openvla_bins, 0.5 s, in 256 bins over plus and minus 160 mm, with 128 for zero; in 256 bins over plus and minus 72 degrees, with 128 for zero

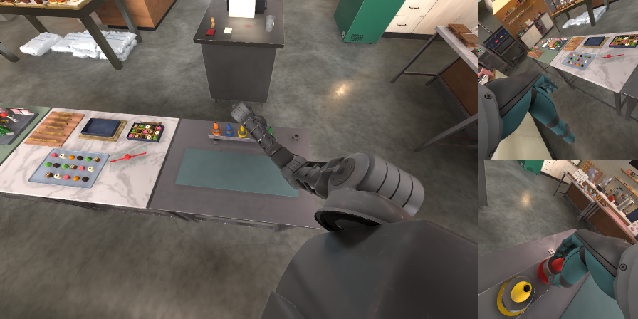R 99 -169 917, 0 47 88, 91 -37 20, 37, tips 14 18 124, 24 71 125, 6 70 125, -10 43 56. L -487 285 281, 0 47 88, 86 44 -24, 96, tips 15 12 123, 21 -106 124, 4 -106 125, -13 -107 122. Base. Head -60 62. Camera 819, 0 -47 -88

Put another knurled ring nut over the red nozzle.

127 127 129 128 104 82 136 126 111 130 129 140 130 129 141 130 128 128 132 128 128 128 128 128 128 255 128 128 128 128 128 128 128 128 128 128 128 128 128 128 128 128 128
